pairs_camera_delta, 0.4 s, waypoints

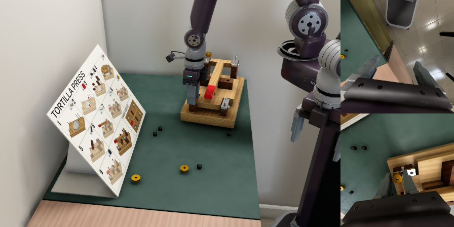R 78 -54 1251, 0 83 56, 32 -53 79, 32. L 346 74 864, 1 83 56, 73 38 -57, 94. Base. Camera 1602, -1 -83 -56

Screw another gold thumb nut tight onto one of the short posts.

R: position x=+1 y=-1 z=-1 rotation rx=+0.0 ry=+0.5 rz=+0.1 grip=-28 | L: position x=+0 y=+0 z=+0 rotation rx=+0.0 ry=+0.0 rz=+0.1 | base forward=+0 left=+0 turn_left=+0.0
